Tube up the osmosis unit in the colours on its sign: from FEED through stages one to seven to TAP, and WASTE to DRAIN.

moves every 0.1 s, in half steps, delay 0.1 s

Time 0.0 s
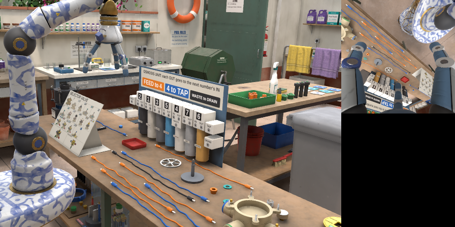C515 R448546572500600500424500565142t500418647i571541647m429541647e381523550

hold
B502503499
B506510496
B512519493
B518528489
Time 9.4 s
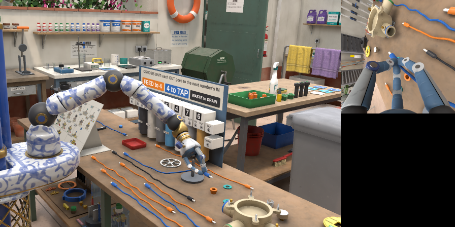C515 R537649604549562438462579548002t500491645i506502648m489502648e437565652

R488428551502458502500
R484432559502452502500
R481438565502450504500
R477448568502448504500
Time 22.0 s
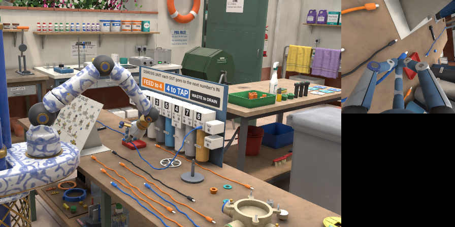C515 R448657708449568552537463585001t500492646i505503643m492507647e427555658

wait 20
R500498498
hold
hold
hold
hold
hold
hold
hold
hold
hold
R500482504500506500500
R502464506500514502500
R510452503502524502500
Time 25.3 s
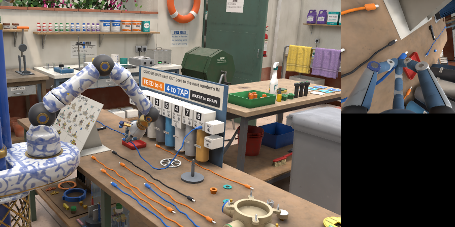C515 R449655708450568553540463584001t500492646i505503643m492507647e425552657

R520448497502534502500t500506497i498498499m509493494
R529444492504546502500t500503499i501500501m506495497
R535442489504554502500i502501501m505495497
R543446485504558500500
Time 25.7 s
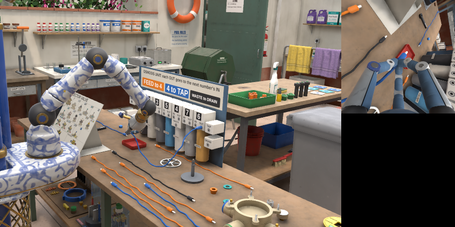C515 R454644708466567566562463569002t500491646i506504643m491507647e418543651

R547452483504558500500
R551458482504558500500
R558462480504560500500
R562466480504560500500
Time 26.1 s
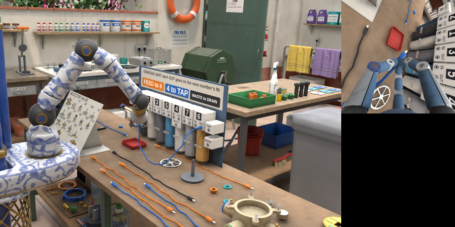C515 R465634705497565576585462536003t500491646i507505644m491507647e408536646

R566470481504560498500i499499500m506495496
R572476481504560498500t500505498m507494496
R577480484504558498500t500506497i497498499m509493495
R583488488502556498500t500507497i496497498m510493494
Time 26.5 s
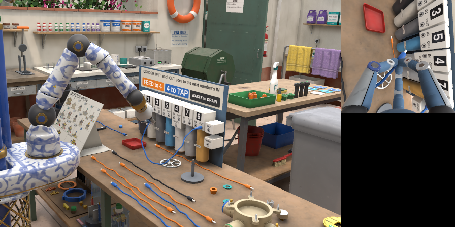C515 R481628701530563572592462495002t500492646i506505644m491507647e403533645

R585492490502552498500t500508496i495496497m511492493
R579500496500544498500i495496497m512491493
R570504501500534498500t500508496m512491492
R556508504500524498500
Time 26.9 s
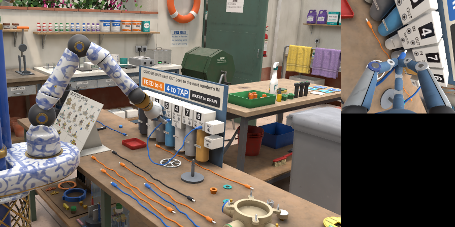C515 R498627698553562558585462463001t500492646i505504643m492507647e406535648

R540510507500516498500
R522506506
R508502503t500507496i497497498m510492493
R502500500500500498500t500504498i500499500m507494496
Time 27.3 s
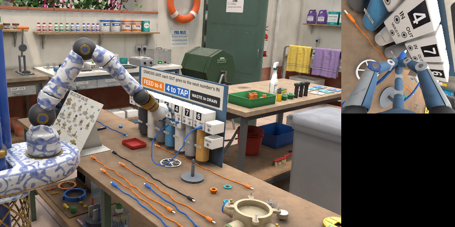C515 R506629699559561553581461455000t500492646i505504643m492507647e409537650

Ri501500501m506495497
hold
Rt500504498m506495496
hold
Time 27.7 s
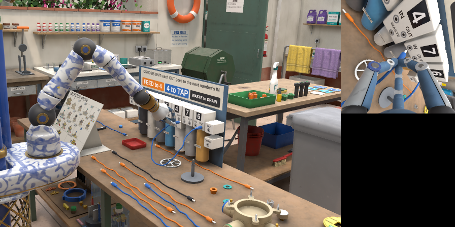C515 R506629699559561553580461455002t500491647i506504644m491507648e409537650

hold
R504500506500508498500
R507500513502516496500
R507500515502514496500
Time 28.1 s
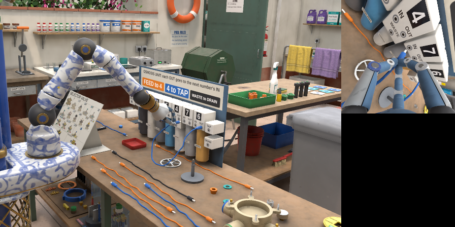C515 R506629700562560551578460452002t500491646i506504644m491507647e409537652

R509500511500510496500
R511500509
R511500509
R510498507
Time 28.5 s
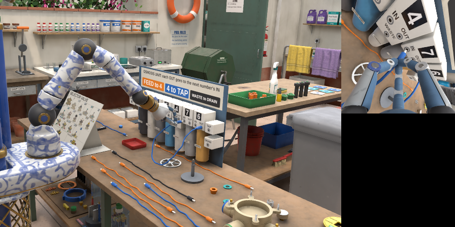C515 R509629702566559547574459447002t500491646i506504644m491507647e409538655

R510498507
R509498509
R511498509
R513498511t500505497i499499499m508494495
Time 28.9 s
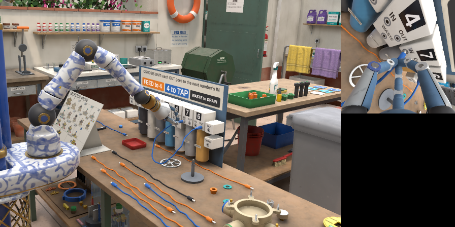C515 R510629704566559547574459447002t500491646i506504644m491506647e410539656

R515500513t500506497i498498499m509494495
R515500513
R515498515
R517500519
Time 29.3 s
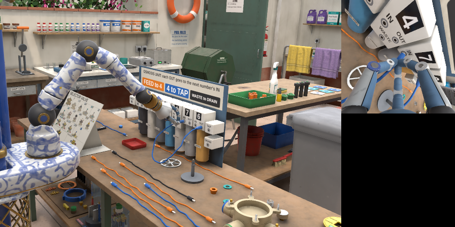C515 R512629705566559547574459447001t500491646i505503643m490504647e412540656

R518500521
R517500519
hold
R513504517502500498500
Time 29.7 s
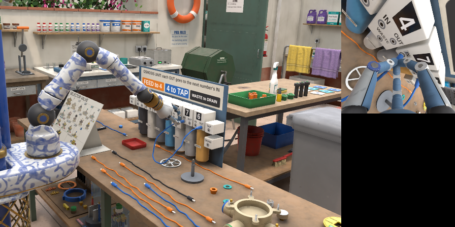C515 R513628706566559546574459447003t500491646i505503644m488503647e412541656

hold
hold
R505504508
R498504502
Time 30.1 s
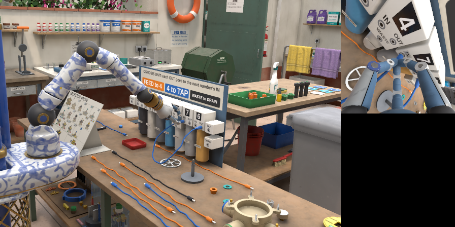C515 R513628706566559546574459447003t500491646i505503644m488503647e412540656

R494504498
R492502495
R494502496
hold
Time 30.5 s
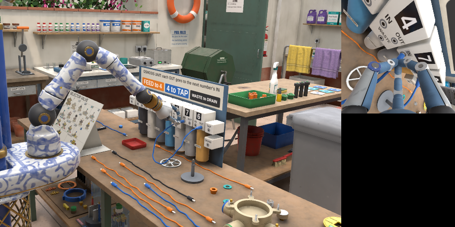C515 R512629705566558547574459447000t500493646i505504644m491506647e411540657

R496500500
hold
hold
hold
R496504502504498496500t500504498i499499499m506495496
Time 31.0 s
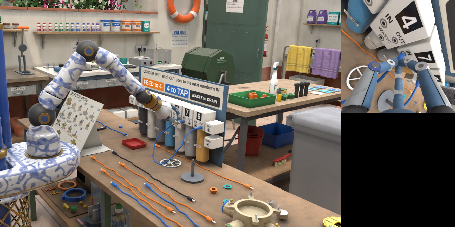C515 R512629705566558547574459447000t500493646i506504644m493506647e410540657

R498504500509496489500t500498500i503501501m501498498
R500504500513496485500t500491501i508504502m494502500
R500506500513496483500t500488501i510505502m491504500
R502508500513496481500t500489501m490504501
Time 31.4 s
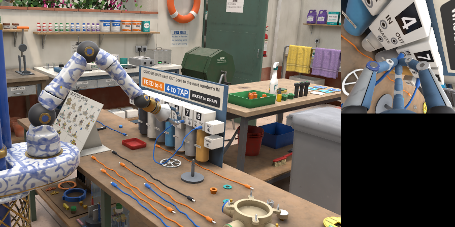C515 R512629705570548553571456445012t500485646i512507646m490508646e411542660

R502510498513496481500t500495500i505502501m490503501
R500510496511498485500m496501500
R496510496507498488500m499500500
Rm501500500
